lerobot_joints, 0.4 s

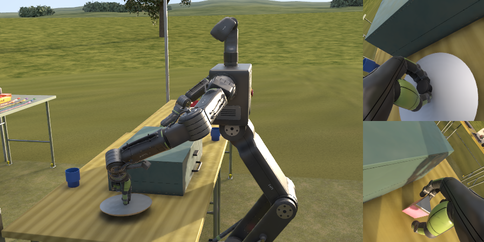R joints 82 77 -115 119 51 -28 30, 397 -286 66, 0 0 -100, 86 51 0, 53, tips 15 15 124, 25 83 125, 6 82 125, -10 41 60, -22 39 54. L joints 27 79 -50 76 127 -65 -98, 363 474 48, 0 0 -100, -28 96 0, 16, tips 15 -32 124, 24 -63 125, 6 -63 124, -10 -43 56, -22 -42 51. Torso joints 446. Base. Camera -135 1668 668, 22 -94 -24, -98 -22 -2
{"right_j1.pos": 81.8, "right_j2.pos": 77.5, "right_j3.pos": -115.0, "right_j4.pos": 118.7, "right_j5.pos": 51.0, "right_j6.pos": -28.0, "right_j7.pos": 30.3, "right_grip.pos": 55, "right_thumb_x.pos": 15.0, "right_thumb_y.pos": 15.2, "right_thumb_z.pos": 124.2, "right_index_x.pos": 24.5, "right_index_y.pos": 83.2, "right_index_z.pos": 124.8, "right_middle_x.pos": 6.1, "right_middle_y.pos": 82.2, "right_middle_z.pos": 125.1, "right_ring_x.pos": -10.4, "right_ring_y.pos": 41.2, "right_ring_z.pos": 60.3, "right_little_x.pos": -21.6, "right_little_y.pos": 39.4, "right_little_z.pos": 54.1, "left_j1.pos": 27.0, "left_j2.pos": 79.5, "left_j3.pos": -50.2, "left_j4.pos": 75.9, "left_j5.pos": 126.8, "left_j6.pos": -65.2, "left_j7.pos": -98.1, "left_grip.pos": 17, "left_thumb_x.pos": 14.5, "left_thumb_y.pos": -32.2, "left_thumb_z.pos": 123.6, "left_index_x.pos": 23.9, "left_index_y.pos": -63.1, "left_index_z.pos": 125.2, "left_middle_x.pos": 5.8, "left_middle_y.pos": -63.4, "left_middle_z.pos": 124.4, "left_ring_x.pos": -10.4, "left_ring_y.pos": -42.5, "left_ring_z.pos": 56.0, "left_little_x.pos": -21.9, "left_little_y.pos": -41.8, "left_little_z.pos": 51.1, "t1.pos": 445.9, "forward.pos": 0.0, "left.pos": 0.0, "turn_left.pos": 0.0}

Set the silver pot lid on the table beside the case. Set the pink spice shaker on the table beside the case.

{"right_j1.pos": 81.8, "right_j2.pos": 77.5, "right_j3.pos": -115.0, "right_j4.pos": 118.7, "right_j5.pos": 51.1, "right_j6.pos": -28.0, "right_j7.pos": 30.1, "right_grip.pos": 51, "right_thumb_x.pos": 15.1, "right_thumb_y.pos": 14.9, "right_thumb_z.pos": 124.2, "right_index_x.pos": 23.8, "right_index_y.pos": 78.7, "right_index_z.pos": 124.8, "right_middle_x.pos": 6.1, "right_middle_y.pos": 78.8, "right_middle_z.pos": 125.1, "right_ring_x.pos": -10.4, "right_ring_y.pos": 41.2, "right_ring_z.pos": 64.3, "right_little_x.pos": -20.9, "right_little_y.pos": 39.5, "right_little_z.pos": 57.2, "left_j1.pos": 27.1, "left_j2.pos": 79.6, "left_j3.pos": -50.2, "left_j4.pos": 76.0, "left_j5.pos": 126.8, "left_j6.pos": -65.1, "left_j7.pos": -98.0, "left_grip.pos": 1, "left_thumb_x.pos": 15.8, "left_thumb_y.pos": -47.2, "left_thumb_z.pos": 118.5, "left_index_x.pos": 21.9, "left_index_y.pos": -53.9, "left_index_z.pos": 122.0, "left_middle_x.pos": 6.3, "left_middle_y.pos": -56.3, "left_middle_z.pos": 121.6, "left_ring_x.pos": -10.7, "left_ring_y.pos": -42.4, "left_ring_z.pos": 55.9, "left_little_x.pos": -21.2, "left_little_y.pos": -41.0, "left_little_z.pos": 51.4, "t1.pos": 445.9, "forward.pos": 0.0, "left.pos": 0.0, "turn_left.pos": 0.0}
